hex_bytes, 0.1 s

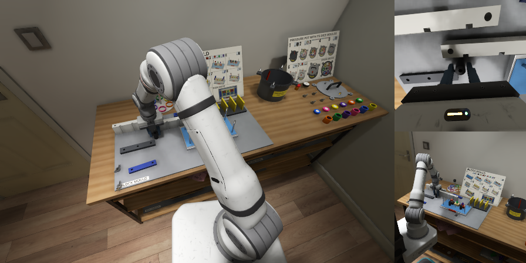R -216 635 505, 0 100 0, 95 0 31, 31. Base. Camera 678, 0 77 63, 100 0 0

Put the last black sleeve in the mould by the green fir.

800800800800800800D97800800800
